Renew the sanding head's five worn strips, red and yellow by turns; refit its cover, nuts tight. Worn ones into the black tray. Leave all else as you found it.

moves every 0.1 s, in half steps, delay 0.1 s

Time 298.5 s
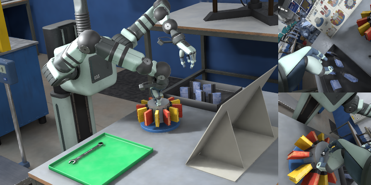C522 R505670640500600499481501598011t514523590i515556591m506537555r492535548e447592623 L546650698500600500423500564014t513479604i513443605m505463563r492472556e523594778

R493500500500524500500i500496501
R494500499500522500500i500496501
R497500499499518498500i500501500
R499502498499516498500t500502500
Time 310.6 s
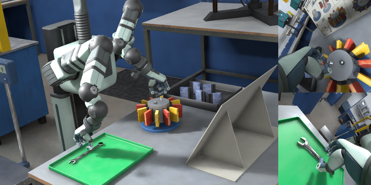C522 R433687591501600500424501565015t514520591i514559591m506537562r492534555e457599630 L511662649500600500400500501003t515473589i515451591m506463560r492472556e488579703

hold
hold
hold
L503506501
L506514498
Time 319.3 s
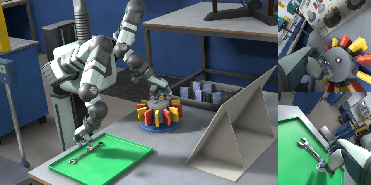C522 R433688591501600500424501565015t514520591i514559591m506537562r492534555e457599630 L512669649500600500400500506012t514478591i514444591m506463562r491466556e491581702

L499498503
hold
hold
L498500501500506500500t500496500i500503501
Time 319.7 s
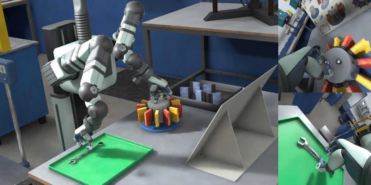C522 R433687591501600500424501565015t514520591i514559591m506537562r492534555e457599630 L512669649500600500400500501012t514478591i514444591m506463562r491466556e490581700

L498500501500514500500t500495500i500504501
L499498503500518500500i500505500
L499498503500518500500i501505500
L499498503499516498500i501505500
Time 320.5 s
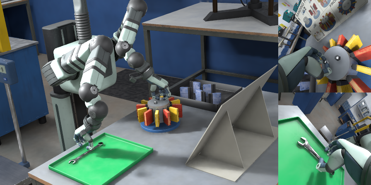C522 R433688591501600500424501565015t514520591i514559591m506537562r492534555e457599630 L512669649500600500404500529004t514472591i515448592m506463562r491466556e493579705

L502498503501598502500t501497498i501508497m500500497r500500497
L500500504501610502500t501495497i502509496e596512595
L499500506500612500500r500500498e588520593
L499500506500612500500m500500497r500500498e570528579
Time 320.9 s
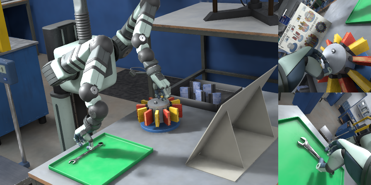C522 R433688591501600500424501565015t514520591i514559591m506537562r492534555e457599630 L512669649500600501447499585003t515472590i515450592m506463559r491466553e508577721

L499500506501612502500r500500498
L499500506499614503500t500497499m500500497r500500498
L500500504499616503500m500500497r500500498
L502500506501616502500r500499498
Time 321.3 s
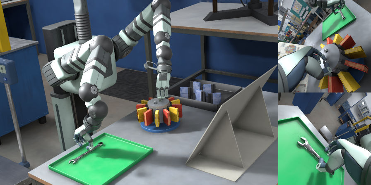C522 R433687591501600500424501565015t514520591i514559591m506537562r492534555e457599630 L512669648500600500527500596002t515471589i516450592m506463556r491466551e521584734

L502500506501616502500m500500498r500499498
L502500506501616502500m500499498r500499498
L503500505501616502500r500499498
L503500505501616502500
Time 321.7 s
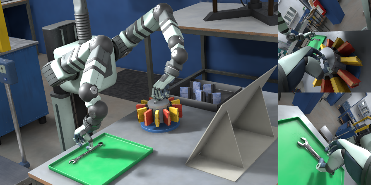C522 R433687591501600500424501565015t514520591i514559591m506537562r492534555e457599630 L512669648500600499591500542002t514471589i516450592m506463553r491465548e522590723

L502500503502616499500
L502500503502616499500
L502500503502616499500
L502500503503608501500
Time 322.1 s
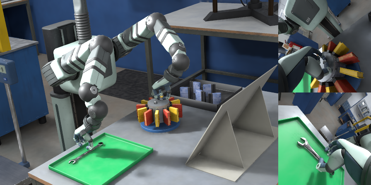C522 R433687591501600500424501565015t514520591i514559591m506537562r492534555e457599630 L512669648500600499591500459002t514471589i516450592m506462553r491464547e513597704

L501498502502592499500
L502498503502570499500e455512460
L502498503502552499500
L501498502502532499500t502497499
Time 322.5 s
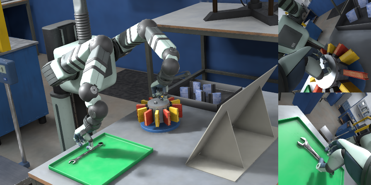C522 R433687591501600500424501565015t514520591i514559591m506537562r492534555e457599630 L512669648499600499550500413003t514471589i516450592m506462553r491464547e503601692

L503498501501514497500
hold
hold
L501498502
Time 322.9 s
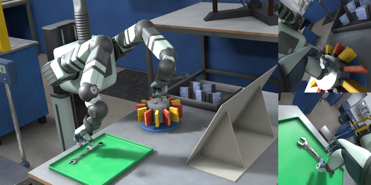C522 R433687591501600500424501565015t514520591i514559591m506537562r492534555e457599630 L512669648499600500540500408003t515472589i516450592m506462553r491464547e500601691

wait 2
Lt500498499i500504498
L501500502502494499500t499500500i500501500
L501500502502476499500t500501500i500499500
L501498502500452500500
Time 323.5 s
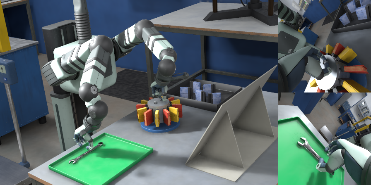C522 R433687591501600500424501565015t514520591i514559591m506537562r492534555e457599630 L512669648500600500541500409003t514472590i516450592m506462553r491464547e500601691

L502498503499420498500t501501500i500499500
L502498503501396497500t500502500
L500498504500386500500t500505500i500495499
L500498504500382500500t500505501i499494499m500501504r500501504
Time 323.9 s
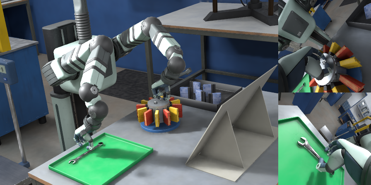C522 R433687591501600500424501565015t514520591i514559591m506537562r492534555e457599630 L513669648501600500583500444006t515473590i516448592m506462553r491464547e509599698

L500498504500382500500i499494499m500502506
L499498503500384500500i499498500m500501506r500501505
L498498504499384498500t499500500i499500500m500500505r500501504e537478595
L498498504499384498500i499501500m500499504r500501504
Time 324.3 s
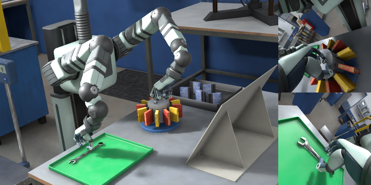C522 R433687591501600500424501565015t514520591i514559591m506537562r492534555e457599630 L513669649500600501596500528013t515478590i515442591m506464558r491465551e520592717

L499498503499384498500i500501500
L498500501499384498500
L497498502499382498500
L497498502499382498500
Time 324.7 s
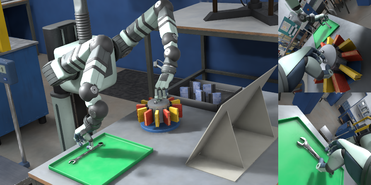C522 R433687592501600500424501565015t514520591i514559591m506537562r492534555e457599630 L512669649500600501541499591012t514478590i514443591m506463562r491466555e523587733

L497498499499388498500e451462460
L497498499499392498500e445472436
L499498498499390498500
L498498497499388498500
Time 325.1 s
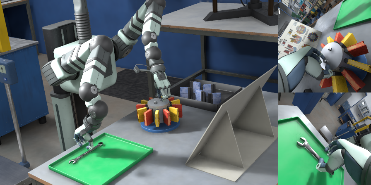C522 R433687591501600500424501565015t514520591i514559591m506537562r492534555e457599630 L512669649499600501459499591012t514478590i514443591m506463562r491466555e513579727

L496498498499386498500
L496498498499384498500
L496500500499406498500
L496502500500438500500
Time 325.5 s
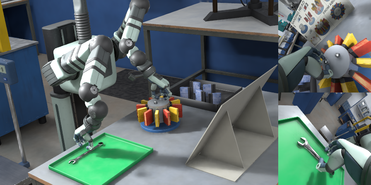C522 R433687591501600500424501565015t514520591i514559591m506537562r492534555e457599630 L512668649500600500405500531012t514478590i514443591m506463562r491466555e494578707

L498500501500466500500
hold
hold
hold
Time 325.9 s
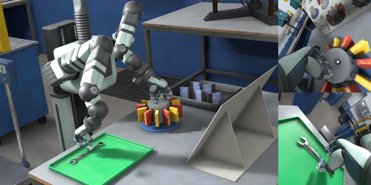C522 R433687591501600500424501565015t514520591i514559591m506537562r492534555e457599630 L512669648500600500400500500012t514478590i514443591m506463562r491466555e488581700

L499500503500504500500t500498500i500502500
L499500503500508500500t500496500i500505500
L499498503500510500500
L499498503500510500500t501497500i501505500
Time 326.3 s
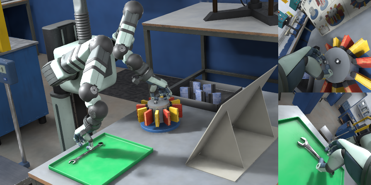C522 R433687591501600500424501565015t514520591i514559591m506537562r492534555e457599630 L512669648500600500400500503010t514476590i514445592m506463562r491466555e489581701

L498500504500512500500i501505500
L499500503500516500500t500498500i500503500e519498511
L499498503498534501500t500498500i500499500
L499500506500556500500t500498500
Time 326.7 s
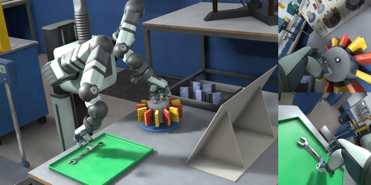C522 R433687591501600500424501565015t514520591i514559591m506537562r492534555e457599630 L512669648500600500401500513004t515473590i515449592m506463562r491466555e491580702

L500500504500584500500t500501500i500502499
L500500504501604502500t500499499i501506498m500500499r500500499
L502500506501610502500t500496498i501508497m500500497r500500497
L500500504501610502500t500495497i501508496e572510587
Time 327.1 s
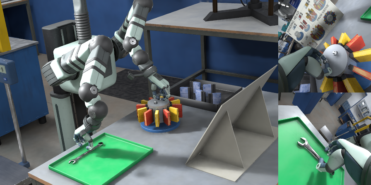C522 R433687591501600500424501565015t514520591i514559591m506537562r492534555e457599630 L512669649500600501424500565005t515473590i515448592m506463562r491466555e502576716

L499500506499610503500t500495498i501508497m500500497e552512571
L498498504498612501500m500500497r500500498
L498500504500614500500r500500498
L500500504501618502500m500500497r500500498
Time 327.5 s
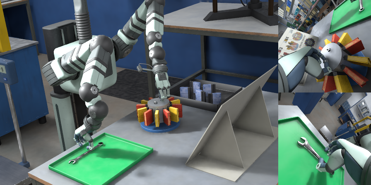C522 R433687591501600500424501565015t514520591i514559591m506537562r492534555e457599630 L512669649500600500495500600002t515470590i515449592m506463558r491466552e515579731

L500500504501620502500t501497498r500499498
L500500504501620502500i502508496m500500498r500499498
L500500504501618502500m500500498r500499498
L500500504501618502500m500500498r500499498
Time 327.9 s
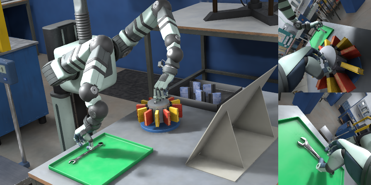C522 R433687591501600500424501565015t514520591i514559591m506537562r492534555e457599630 L512669648501600499574500568002t515470590i515449592m506463555r491465549e521587726

L502500506503618501500m500499498
L502500503503620501500r500499499
L502500503503618501500
L500500504502618499500
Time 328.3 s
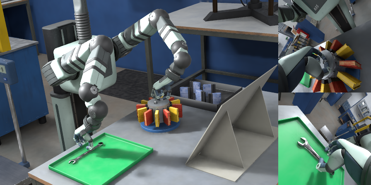C522 R433687591501600500424501565015t514520591i514559591m506537562r492534555e457599630 L512669648500600499599500486002t514471589i516450592m506462553r491464547e516596707

L500498504502606499500
L502498503502588499500
L502498503502566499500
L502498503501548497500e468506476
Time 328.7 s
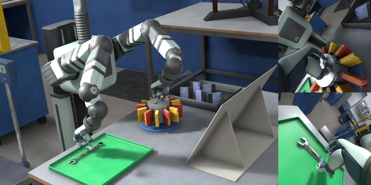C522 R433688591501600500424501565015t514520591i514559591m506537562r492534555e457599630 L512669648499600499561500421003t514471589i516450592m506462553r491464547e506602694

L502498503501528497500
L501498502502512499500
hold
hold
